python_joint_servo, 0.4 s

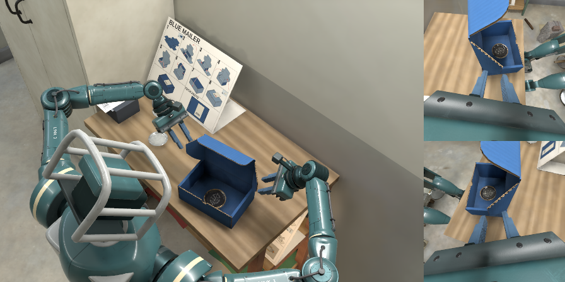R joints 92 50 -89 85 129 -75 100, 500 -160 168, -10 66 -75, 94 31 14, 34. L joints 106 52 -108 92 137 -64 102, 485 153 167, -5 -66 -75, -96 23 -13, 30. Torso joints 302. Base. Camera -239 -522 1340, 51 39 -76, 61 -79 0
right.servo_j([1.609, 0.869, -1.546, 1.482, 2.255, -1.318, 1.744])
right.gripper.move(0.034)
left.servo_j([1.848, 0.904, -1.877, 1.613, 2.390, -1.120, 1.775])
left.gripper.move(0.030)
torso.move(0.302)
base.move(0.000, 0.000, 0.000)

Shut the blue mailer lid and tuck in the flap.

right.servo_j([1.692, 0.658, -1.593, 1.271, 2.166, -1.535, 1.696])
right.gripper.move(0.087)
left.servo_j([1.885, 0.689, -1.893, 1.392, 2.339, -1.350, 1.735])
left.gripper.move(0.083)
